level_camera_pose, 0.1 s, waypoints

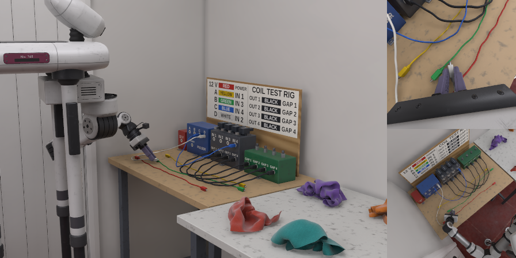R -193 586 2319, 63 76 -14, -22 0 -98, 13. Base. Camera 617, 0 19 98, 100 0 0
R452647830563576486478500402013 B500500500

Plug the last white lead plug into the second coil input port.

R459630829564576495493500400000
